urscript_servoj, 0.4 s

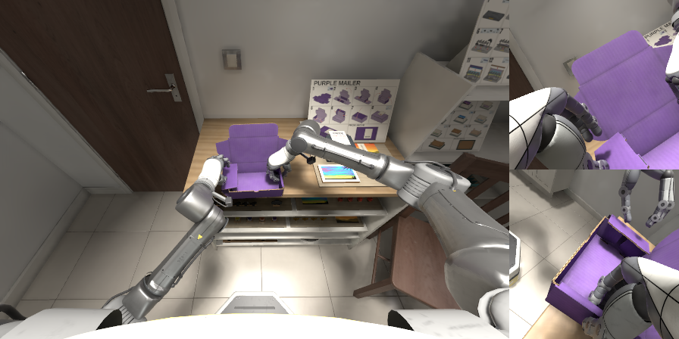R joints 51 41 -58 99 78 -68 -35, 598 -105 862, 2 -17 -98, -6 98 -18, 4, tips 17 41 132, 24 60 132, 6 61 132, -12 61 131. L joints 3 17 -36 121 -26 -53 49, 575 114 927, 54 -16 -82, -83 2 -55, 33, tips 15 -26 134, 24 -75 136, 7 -76 136, -11 -77 131. Torso joints 778. Base. Head 0 50. Camera 129 0 1472, 64 0 -77, 0 -100 0
servoj([0.8881, 0.7086, -1.0187, 1.7302, 1.3694, -1.1941, -0.6051]) # right
rq_move(245) # right
set_thumb([0.017, 0.041, 0.132]) # right
set_index([0.024, 0.060, 0.132]) # right
set_middle([0.006, 0.061, 0.132]) # right
set_ring([-0.012, 0.061, 0.131]) # right
servoj([0.0554, 0.2917, -0.6234, 2.1041, -0.4523, -0.9332, 0.8502]) # left
rq_move(173) # left
set_thumb([0.015, -0.026, 0.134]) # left
set_index([0.024, -0.075, 0.136]) # left
set_middle([0.007, -0.076, 0.136]) # left
set_ring([-0.011, -0.077, 0.131]) # left
set_torso([0.778])
set_base([0.000, 0.000, 0.0000])
set_head([0.0023, 0.8708])

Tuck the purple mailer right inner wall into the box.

servoj([0.8656, 0.6912, -1.0143, 1.6728, 1.3915, -1.1622, -0.6667]) # right
rq_move(255) # right
set_thumb([0.021, 0.077, 0.112]) # right
set_index([0.022, 0.044, 0.125]) # right
set_middle([0.006, 0.056, 0.130]) # right
set_ring([-0.012, 0.058, 0.130]) # right
servoj([0.0837, 0.2667, -0.6605, 2.1793, -0.4437, -1.0697, 0.8369]) # left
rq_move(177) # left
set_thumb([0.015, -0.027, 0.134]) # left
set_middle([0.007, -0.075, 0.136]) # left
set_ring([-0.011, -0.076, 0.131]) # left
set_torso([0.776])
set_base([0.000, 0.000, 0.0002])
set_head([0.0048, 0.8697])
